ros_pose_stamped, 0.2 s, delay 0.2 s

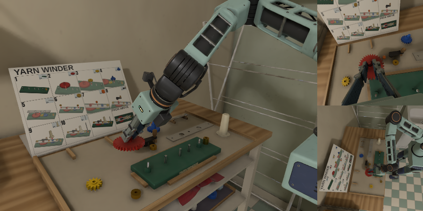R 487 254 110, 62 6 -78, 8 -100 -1, 19. Base. Camera -2 589 416, 70 -63 -34, -66 -75 4
pose: {position: {x: 0.4867, y: 0.2539, z: 0.1098}, orientation: {x: -0.944, y: -0.037, z: -0.329, w: 0.018}}
gripper: {position: 0.0186}
base: {forward: 0.0000, left: 0.0000, turn_left: 0.000}

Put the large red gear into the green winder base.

pose: {position: {x: 0.4046, y: 0.2029, z: 0.1092}, orientation: {x: -0.925, y: 0.142, z: -0.347, w: -0.059}}
gripper: {position: 0.0103}
base: {forward: -0.0001, left: 0.0000, turn_left: 0.000}
